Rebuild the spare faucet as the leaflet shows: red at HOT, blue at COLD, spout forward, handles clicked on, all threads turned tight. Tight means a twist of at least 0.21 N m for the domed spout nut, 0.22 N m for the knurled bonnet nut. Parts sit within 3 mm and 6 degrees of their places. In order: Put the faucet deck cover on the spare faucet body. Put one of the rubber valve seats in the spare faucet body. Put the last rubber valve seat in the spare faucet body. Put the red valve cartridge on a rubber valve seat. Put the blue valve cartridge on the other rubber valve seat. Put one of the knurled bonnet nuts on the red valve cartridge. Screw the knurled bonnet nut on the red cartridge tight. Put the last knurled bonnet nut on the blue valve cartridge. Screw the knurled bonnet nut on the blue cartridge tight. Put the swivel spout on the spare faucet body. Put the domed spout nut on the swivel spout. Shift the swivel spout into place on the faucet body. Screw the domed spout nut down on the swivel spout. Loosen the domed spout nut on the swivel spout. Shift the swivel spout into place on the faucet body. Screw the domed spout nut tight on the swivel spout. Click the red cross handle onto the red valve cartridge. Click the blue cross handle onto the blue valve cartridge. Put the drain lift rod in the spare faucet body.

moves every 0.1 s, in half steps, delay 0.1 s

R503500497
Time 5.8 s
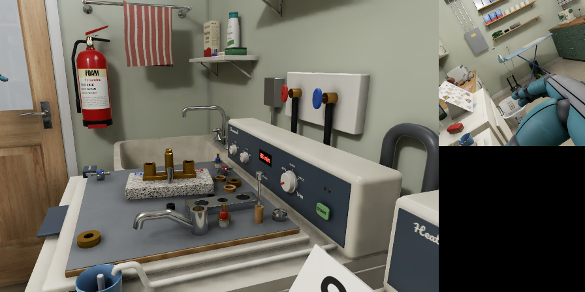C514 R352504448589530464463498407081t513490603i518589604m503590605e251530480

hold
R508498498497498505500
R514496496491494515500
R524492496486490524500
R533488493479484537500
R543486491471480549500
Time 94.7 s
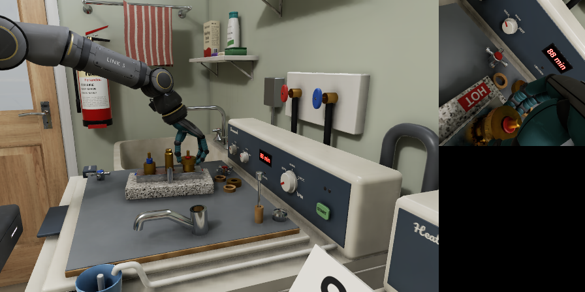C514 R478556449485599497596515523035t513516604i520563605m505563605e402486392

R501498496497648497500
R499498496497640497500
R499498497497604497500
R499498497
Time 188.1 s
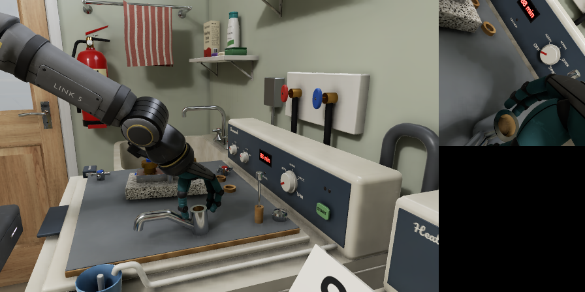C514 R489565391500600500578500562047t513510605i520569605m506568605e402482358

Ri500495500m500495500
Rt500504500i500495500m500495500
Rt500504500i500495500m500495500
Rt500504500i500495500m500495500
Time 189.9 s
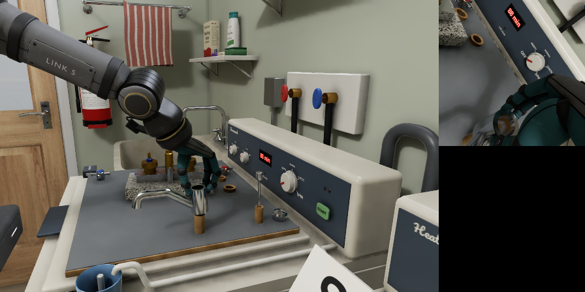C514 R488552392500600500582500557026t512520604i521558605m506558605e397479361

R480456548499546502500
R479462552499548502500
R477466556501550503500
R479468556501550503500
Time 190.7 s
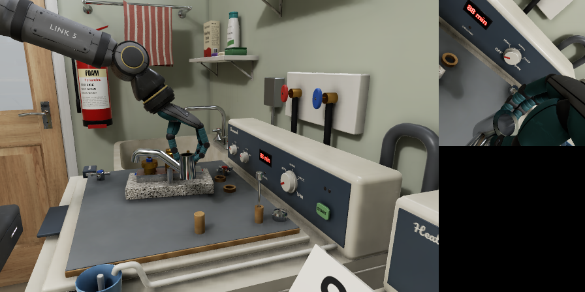C514 R481541409498600500600502510026t512520604i521558605m506558605e387473374

R479474558501552503500
R479476558501550503500
R479478558502550501500
R477478558500550500500
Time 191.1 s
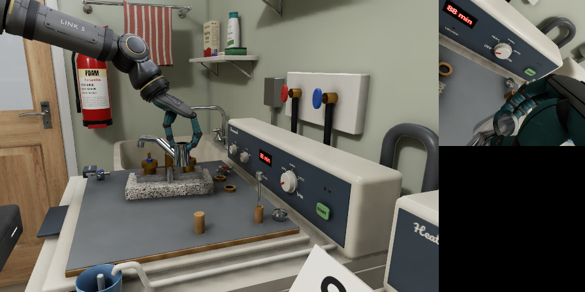C514 R477537418496600501598504482026t512520604i521558605m506558605e387474379

R476480559500550500500
R476480559502550501500t505530488
R476482559502550501500
R476482559502550501500
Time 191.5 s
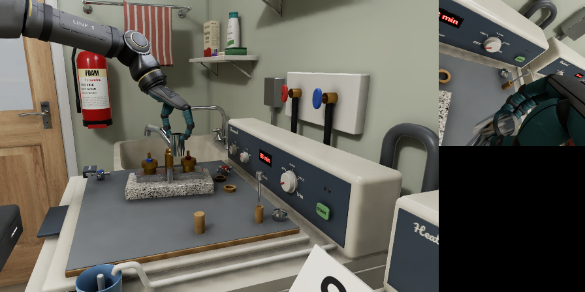C514 R473534428497600503590504456026t513520604i521558605m506558605e390476385

R476484559501550503500
R475486561501550503500
R475490561502550501500
R475494561502550501500
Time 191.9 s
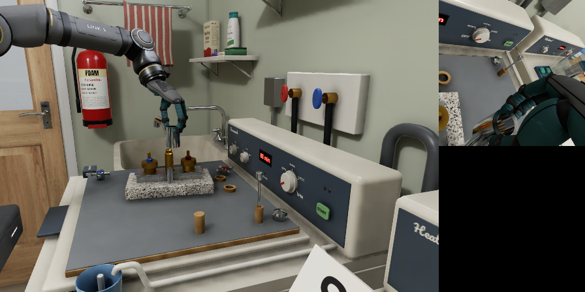C514 R469532437497600504574505433026t513520604i521558605m506558605e395481393

R476504553502544501500
R481518540502536501500
R487524525502524501500
R494518511
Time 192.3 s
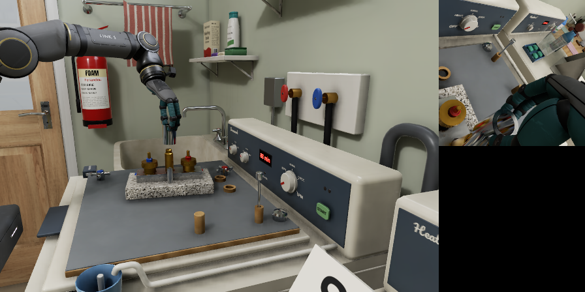C514 R466533446498600505556505418026t514520604i521558605m506558605e399490403

hold
hold
R501500498
hold
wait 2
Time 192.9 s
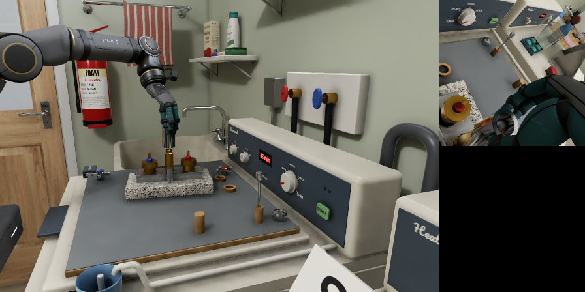C514 R465535447498600506553506416026t514520604i521558605m506558605e400492405

Rt502530488
R501498496
hold
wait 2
R499500497501504498500
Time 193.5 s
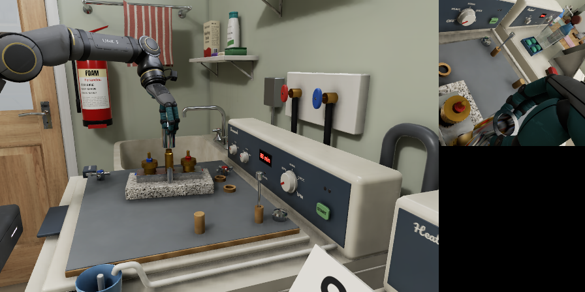C514 R465535447498600506553506416026t512520604i521558605m506558605e400492405

R496502499500508494500
R496508499
R498512499
R501514498
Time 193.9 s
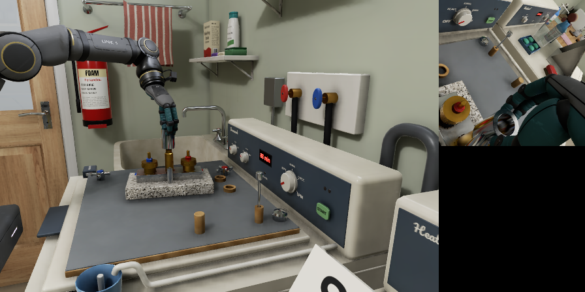C514 R465536447501600506551504414026t512520604i521558605m506558605e399491405

R501516498
R501516498
R501516498
R501514498
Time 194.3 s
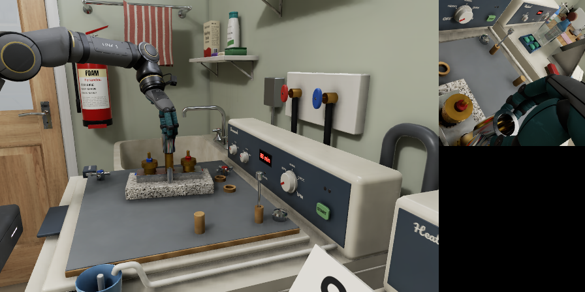C514 R465539447501600506550504414026t512520604i521558605m506558605e399491405

R501514498
hold
hold
hold
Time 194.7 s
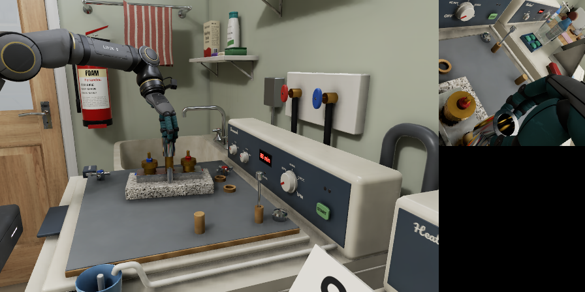C514 R465541447501600506551504414026t512520604i521558605m506558605e399491405

hold
R501510498
R499520497t505530488i497483494m499484493
R499532497500502500500
R501536498
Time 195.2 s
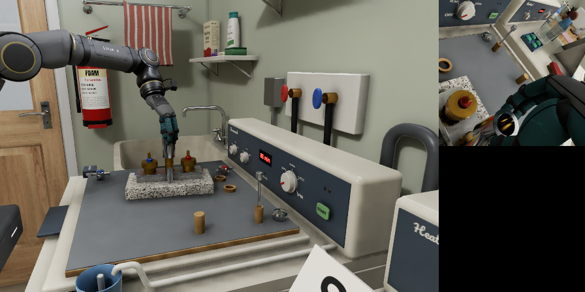C514 R465542447501600506550504414026t512520604i521558605m505558605e399491405

R501538498
R501536498
R501528498
R501522498
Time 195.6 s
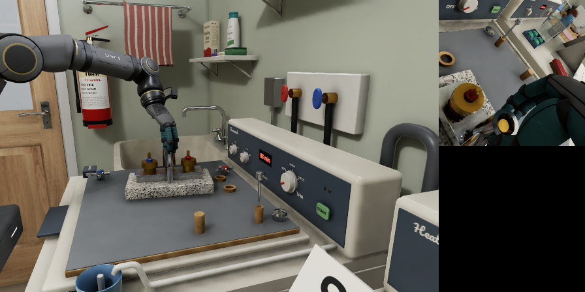C514 R465548447501600505550504413026t514520604i520558605m505558605e399492405

R501514498t502530489
R501510498
hold
hold
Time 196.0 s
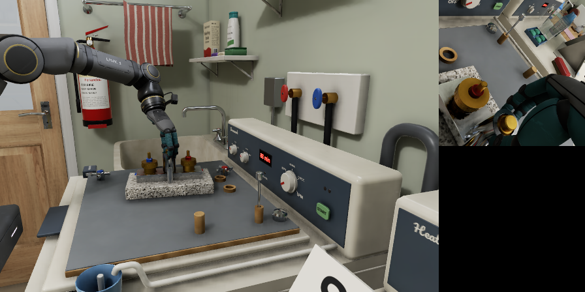C514 R465551447501600505550504413026t513520604i520558605m505558605e400492405

hold
Rt501516496i499491498m500492497
R501500498t500501500i500500501m500499500
R501498498t500499500i500501500m500501500
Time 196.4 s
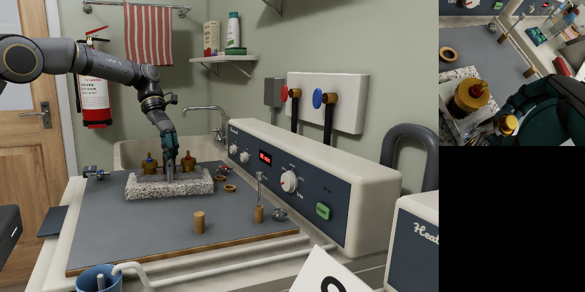C514 R465551447502600506550504413027t513519604i520558605m505558605e400492405

Rt500499500i500501500m500502500
R501498498t500499500i500502500m500502500
R501494498t500498500i500503500m500503500
R501482498t500492499i499509499m500509500
R501472498
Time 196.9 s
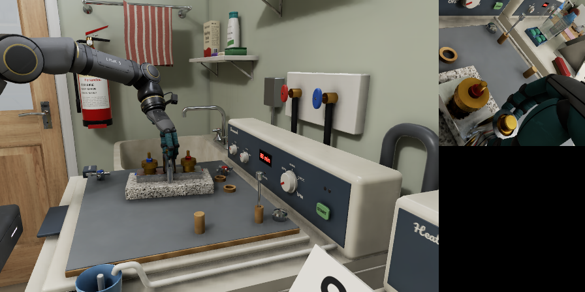C514 R465551447501600506550504413034t513516605i521562606m505561605e400492405

R501474498t500495500i500505500
R501482498
hold
hold
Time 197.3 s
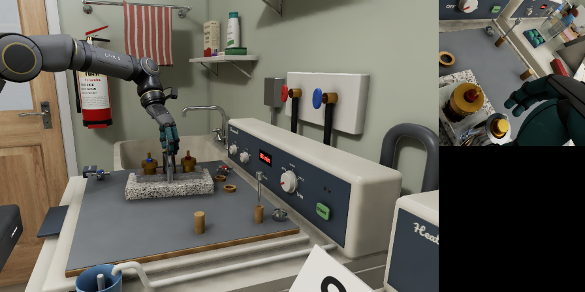C514 R465547447501600506550504413047t513509604i520568605m505569605e399492405

Rt500501500
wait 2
Rt500498501i499503501m500496499
Rt500492501i497510501m499483491
Rt500485500i495516500m499472476
Rt500483498i495516497m500474463
